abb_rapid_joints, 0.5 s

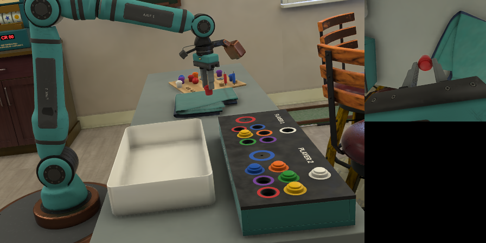R joints 4 4 104 0 72 -24, 681 -37 878, 0 1 -100, -35 94 0, 33. Base. Camera 393 -1473 1238, 11 94 -32, 98 -16 -12
MoveAbsJ [3.5,3.6,104.4,0.3,71.7,-23.8], vmax, fine, tool0;
g_MoveTo 33.0;
Set_base [0.0,0.0,0.0];

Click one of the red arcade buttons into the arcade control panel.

MoveAbsJ [17.2,5.3,102.4,-0.1,72.0,-37.4], vmax, fine, tool0;
g_MoveTo 0.0;
